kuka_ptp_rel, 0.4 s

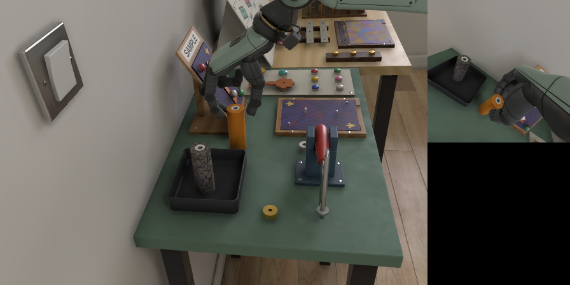R joints 18 30 61 10 -55 -17, 753 -167 100, 0 0 -100, 100 -7 0, 43, tips 19 25 148, 31 87 150, 8 87 150, -13 48 80. Torso joints 782. Base. Camera 688 538 530, 13 -80 -58, -99 -9 -10

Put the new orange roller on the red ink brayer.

PTP_REL {A1 0.02, A2 0.09, A3 -0.74, A4 0.10, A5 0.63, A6 -0.16}
GRIP(30.0)
SET_thumb({thumb_x -0.1, thumb_y 6.7, thumb_z 0.0})
SET_index({index_x 0.0, index_y -5.3, index_z 0.1})
SET_middle({middle_x 1.0, middle_y -7.1, middle_z 0.0})
